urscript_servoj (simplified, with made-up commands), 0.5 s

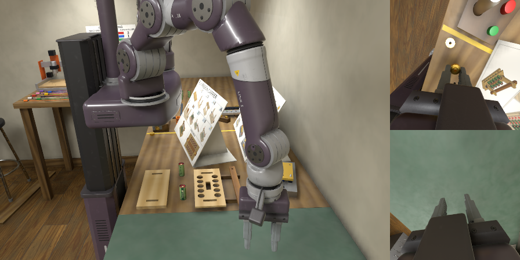R joints 49 47 25 89 0 19 -129, 322 -487 1012, 0 0 -100, 98 -17 0, 45. L joints 103 33 71 85 2 -8 -1, 9 409 926, 0 -1 -100, 97 24 0, 23. Torso joints 936. Base. Camera 188 -994 1488, 0 92 -39, 100 -2 -3
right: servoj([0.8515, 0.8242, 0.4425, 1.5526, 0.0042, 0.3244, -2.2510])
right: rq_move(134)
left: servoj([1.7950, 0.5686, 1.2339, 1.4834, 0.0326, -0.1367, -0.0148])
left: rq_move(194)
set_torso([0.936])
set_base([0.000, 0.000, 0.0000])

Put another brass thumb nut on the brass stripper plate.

right: servoj([0.8512, 0.8235, 0.4428, 1.5534, 0.0040, 0.3238, -2.2504])
left: servoj([1.6805, 0.4406, 0.8595, 1.8620, 0.0936, -0.0200, 0.0166])
left: rq_move(220)
set_base([0.000, 0.000, 0.0001])
